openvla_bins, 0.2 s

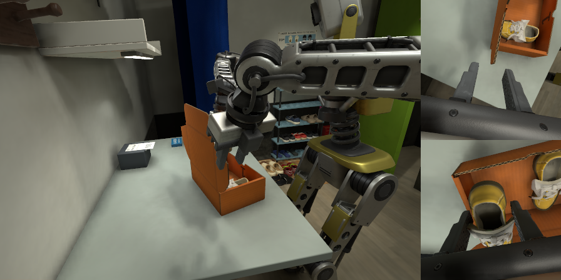R 34 27 730, -7 95 31, 44 31 -85, 55. L 42 43 437, -12 68 72, 91 -21 35, 36. Base. Camera 412, -7 -93 -36

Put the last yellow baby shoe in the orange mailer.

135 149 121 128 128 128 107 128 128 128 128 128 128 82 128 128 128
